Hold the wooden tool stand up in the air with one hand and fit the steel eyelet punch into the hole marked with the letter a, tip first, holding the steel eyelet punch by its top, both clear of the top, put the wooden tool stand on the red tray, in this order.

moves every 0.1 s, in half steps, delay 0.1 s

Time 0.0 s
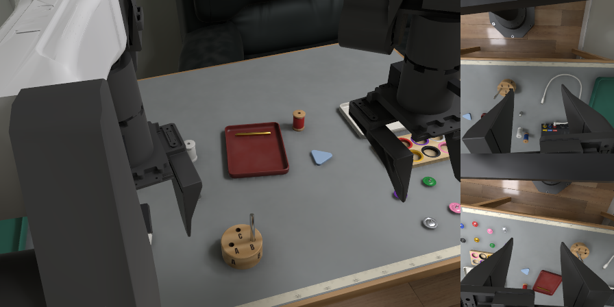C542 R552594335497600500407497464075 L474597323500600501406500465075

hold
R490508507498506501500 L507510504498492493500
R472520519491514502500 L516526511495480482500
R449538533484524504500 L525540520490468470500
R428552546479534506500 L532548526486460463500
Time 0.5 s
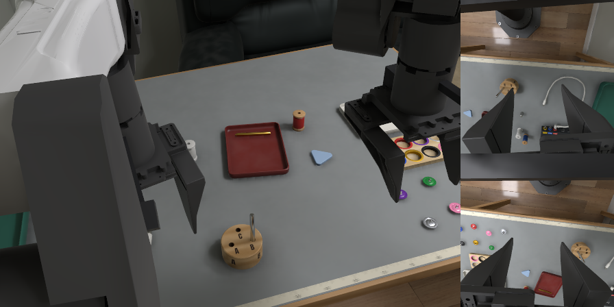C542 R549596337497600496405496470075 L476599324507600500410507457075

R421558550477538506500 L535546529485456458500
R416558553477540508500 L537542532484452456500
R418558553477538508500 L530536534483452458500
R420560554475538507500 L525530534483454458500
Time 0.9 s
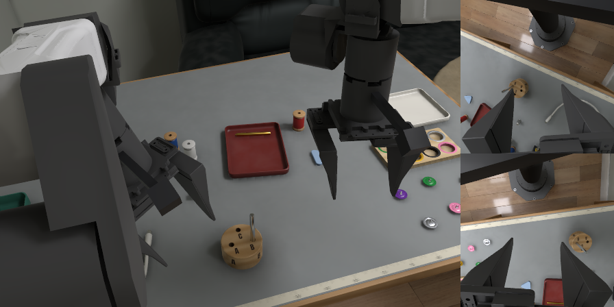C542 R533609348489598482401489498075 L484607331538592498434526429075

R417562555474540505500 L521526535481454457500
R419562556474540505500 L517524536479454456500
R422564552474540505500 L510522538477452456500
R431566544471538500500 L503518538477454456500
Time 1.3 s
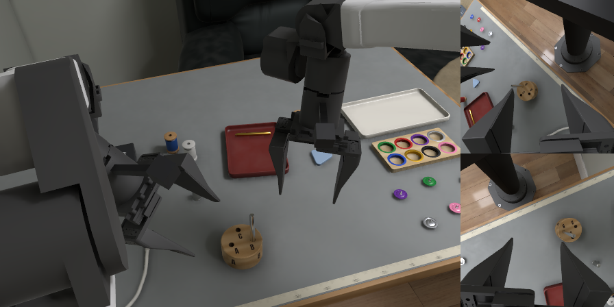C542 R517620358478593471404485525075 L487610338563578504468531411075

R434570541468540501500 L498514537477456456500
R438580540468544503500 L493514538477456456500
R456582531468540501500 L489512532478462460500
R472574519473532498500 L488510526482470468500
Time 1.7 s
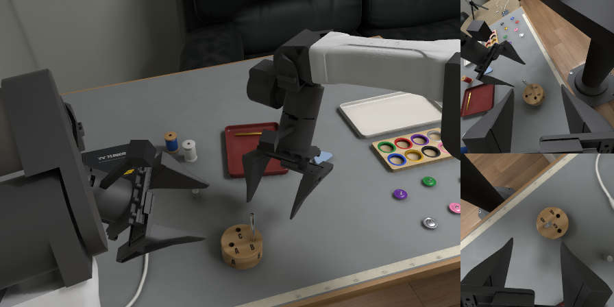C542 R504633366466586462416490552075 L486611345580559515502523403075

R487552509482522499500 L491510516488480478500
R494524505
hold
R496492505 L498508501
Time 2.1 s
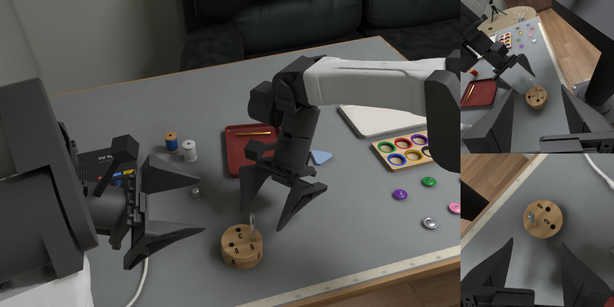C542 R503641366465584458420497560075 L485611347583553519511518402075

hold
hold
R489496501
R484510491502498507500
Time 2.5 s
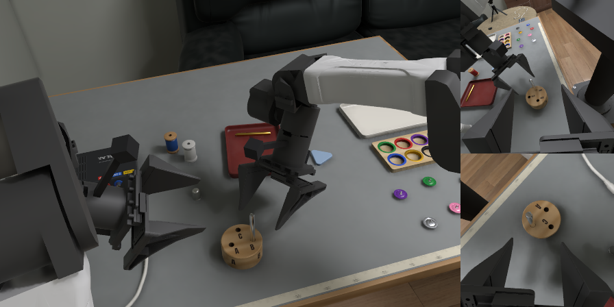C542 R503641366464584459420496560075 L485611347583553519511518402075

R483522487502498509500
R482524482503498511500
R477520479505498512500
R471506477507496512500
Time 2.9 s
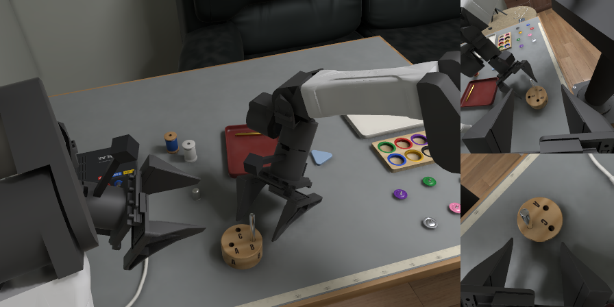C542 R501650363462583459420493559075 L485611347583553519511518402075

R466494475
R466486475504500507500
R500500500500500500500 L500500500500500500500
hold
R497498497
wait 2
R499484504
R498472506501502502500
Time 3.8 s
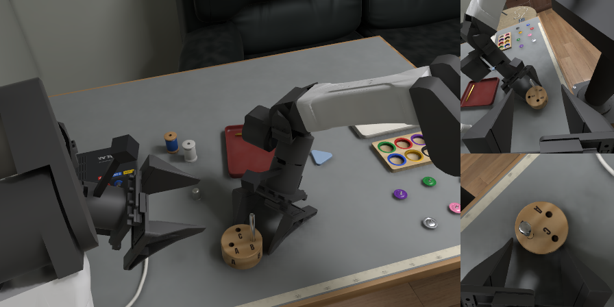C542 R499652362461583460419491558075 L485611347583553519511518402075

R496466505
R496464505503502505500
R496466507
hold
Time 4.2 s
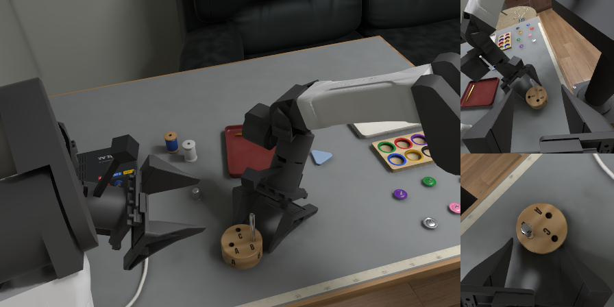C542 R500650362461583460420491559075 L485611347583553519511518402075

hold
R482472499506502508500
R471472492508500509500
R468476489
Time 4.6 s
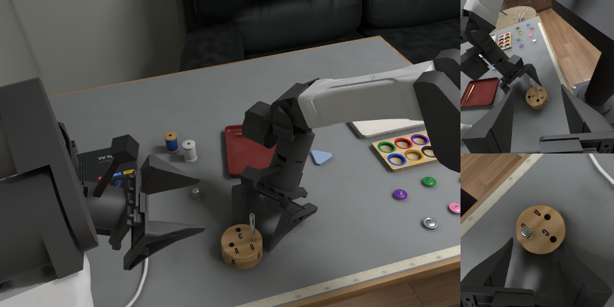C542 R498649361460583461420489559075 L485611347583553519511518402075

R470480483505500506500
R471480485
R476482489
R485484494
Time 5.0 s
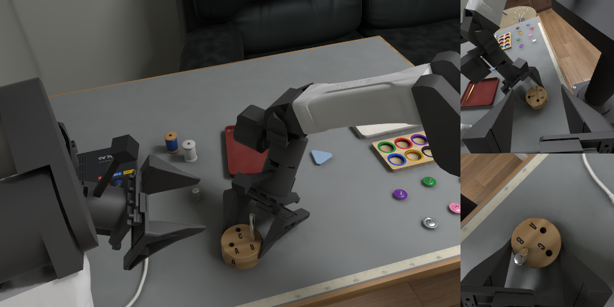C542 R494649357459583461420488559075 L485611347583553519511518402075

hold
hold
R501494504504500501500
R507506506502500499500
R503504505
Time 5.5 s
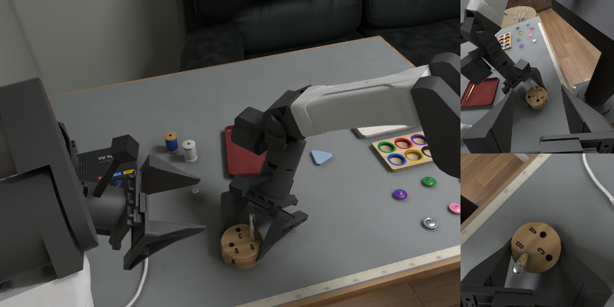C542 R495650357460583461420489559075 L485611347583553519511518402075

hold
hold
R501500504502500501483
hold
R501502504
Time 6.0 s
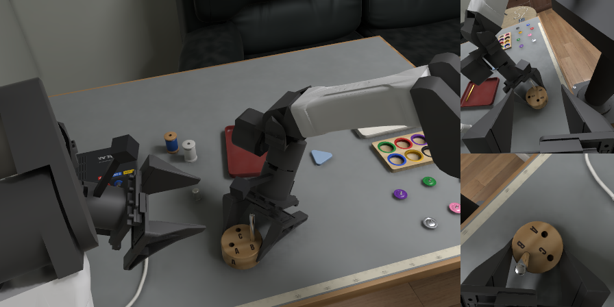C542 R495650357460583461420488559069 L485611347583553519510518402075

hold
R496482507503500503500 L505504504499498498460
R490448512507500506500 L516508511498494493460
R488422511506502508500 L522512519493490488466
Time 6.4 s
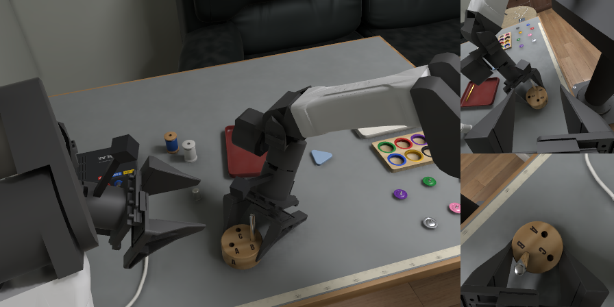C542 R495649357460583461420489559069 L486611348583552519511518402049

R491404510504506507500 L526516524490486483500
R490398507502514507500 L525516528490484478500
R487396500501520511500 L524520526488482476500
R487408500501522511500 L522518519488486478500
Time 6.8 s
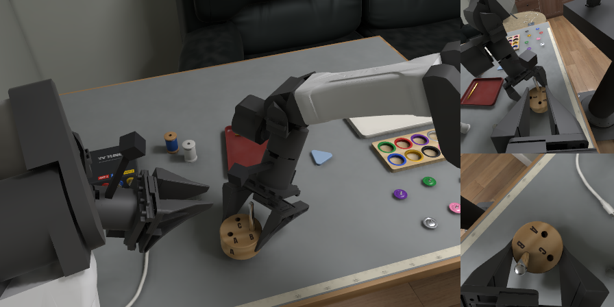C542 R494639357458583464423489563069 L490613353586544526523512403026

R488428499499518510500 L518516511489490480500
R488450497500512508500 L513512506492494485500
R491466495
hold
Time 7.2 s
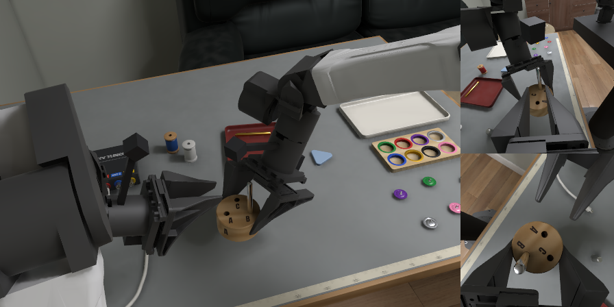C542 R494631357452582468431488572069 L492614356588536530530506405026

L507510496495500496500
hold
hold
L513500504498504508500
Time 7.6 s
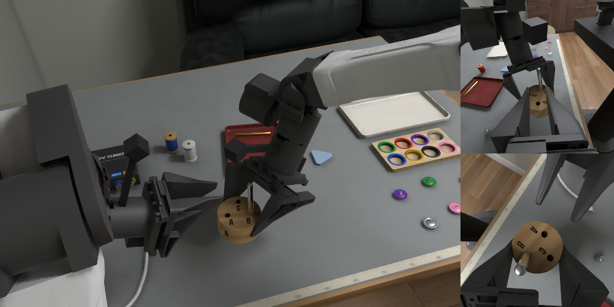C542 R494631357453582467431489572069 L492615356588536530530505405026

L524498509496510520500
L534498512495514530500
L536496513495514530500
L544494513498510520500
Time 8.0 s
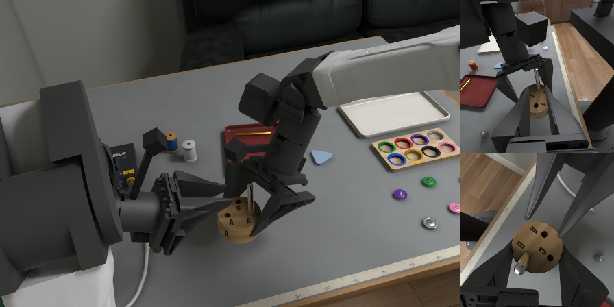C542 R494631357453582467431489572069 L497617357585548522523503403026

L550492513
L539490509505502506500
L524490503
hold
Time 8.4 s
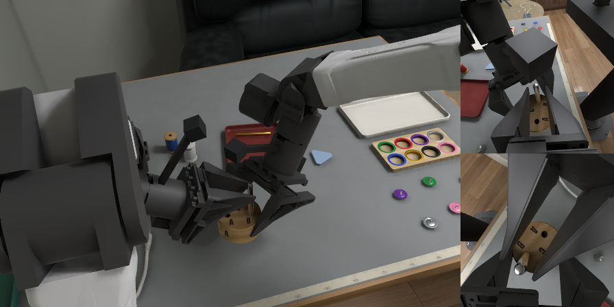C542 R494631357453582467431489572069 L504617359582553519520504402026

hold
hold
L505496497501500502474
hold
hold
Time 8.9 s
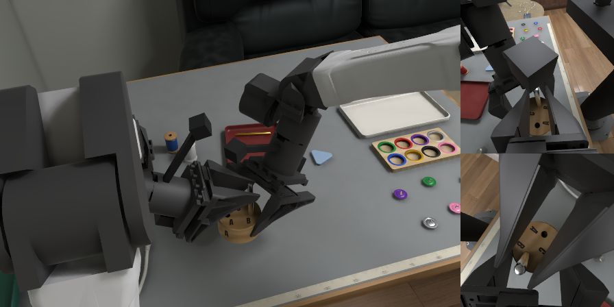C542 R494631357453582467431489572069 L505617359582554519520504402015

L502494499
hold
hold
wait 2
L501478502
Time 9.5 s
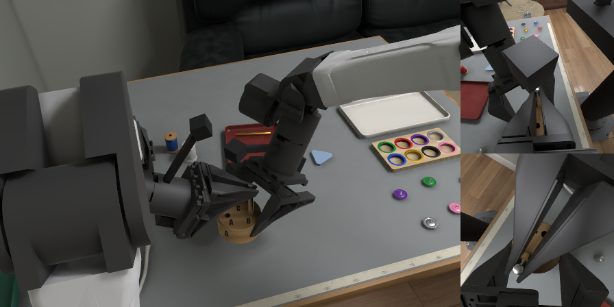C542 R494631357453582467431489572069 L505617359582554519520504402007

L501462504
L503450505504500501500
L503446505
L501448504
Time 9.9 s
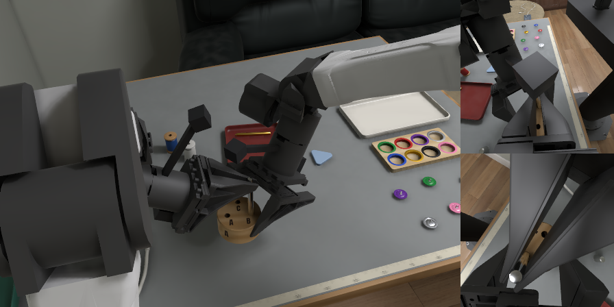C542 R494631357453582467431489572069 L505612359582554519520504402007

L501452504
L503464503
hold
hold
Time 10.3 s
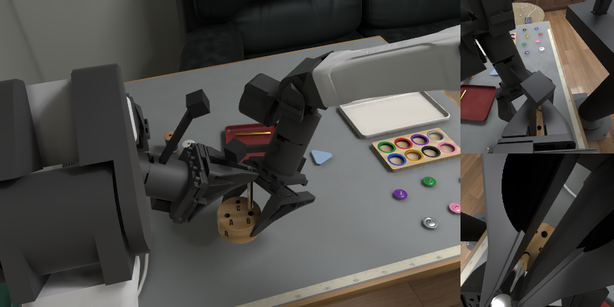C542 R494631357453582467431489572069 L505608359582554519520504402007

hold
L489488503
L474494503502500499500
L468496503
L462498503
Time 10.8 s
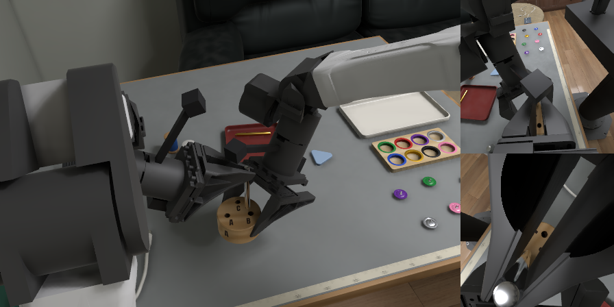C542 R494631357453582467431489572069 L502607359582554520520505402007

L462504501499500498500
L466508501497500497500
L477512502
L489514503
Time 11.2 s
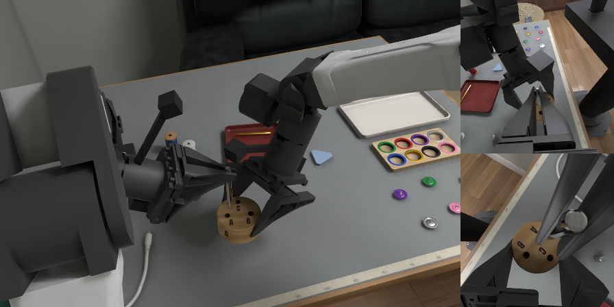C542 R494631357453582467431489572069 L496608358582553519520504402007

L495510503
hold
hold
L494510500
L494514498
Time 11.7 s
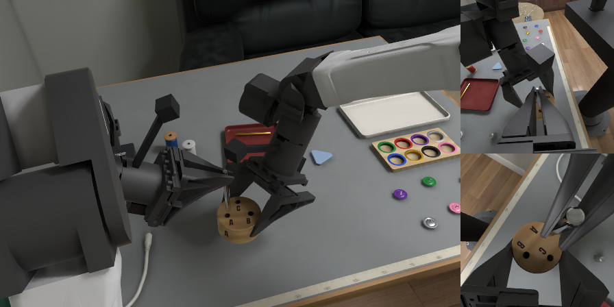C542 R494631357453582467431489572069 L496610358582553519520504402007

L495516496
L497518497
L501516496
L504516495
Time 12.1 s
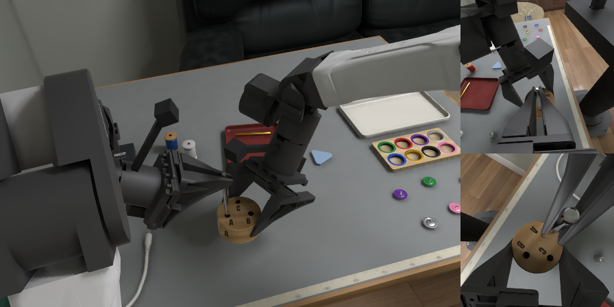C542 R494631357453582467431489572069 L496611358582553519520505402007

L498514493
L491510495
L491508502
L492510506
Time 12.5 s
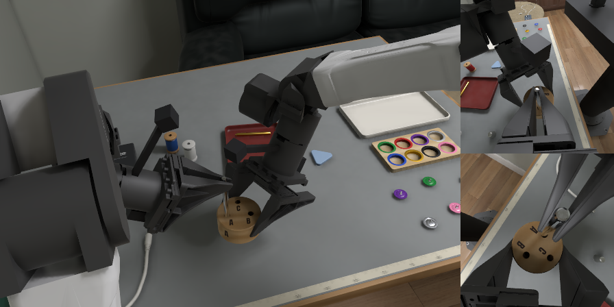C542 R494631357453582467431489572069 L495612357582553519520505402007

L497512510
L502512509
L501514504
L496518499
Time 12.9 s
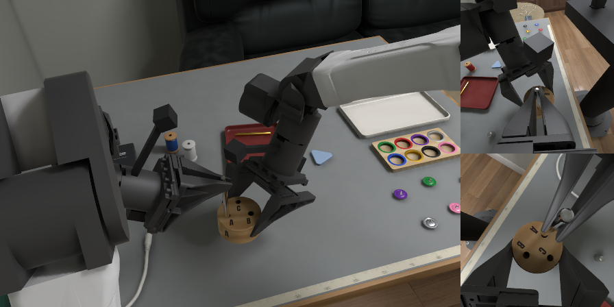C542 R494632357453582468431489572069 L495612358583553520520505402007

hold
L499518496
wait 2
L504506501496502501500
L505498504493502502500
L502498507
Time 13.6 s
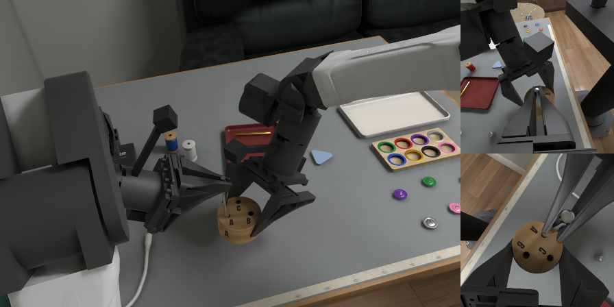C542 R494632357453582468431489572069 L496612358583553519520504402007

hold
L503508503
L504512501
L508514500
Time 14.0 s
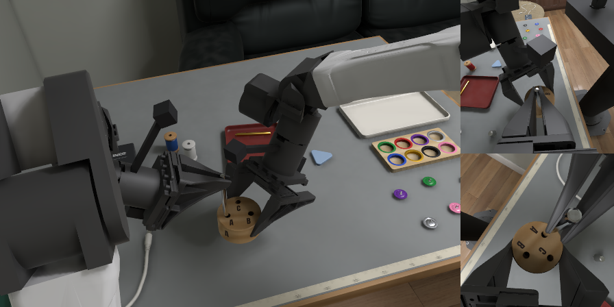C542 R494631357453582468431489572069 L495612358582554518520503402007

L509516496
L504516493
L498516491494500498500
L497514497
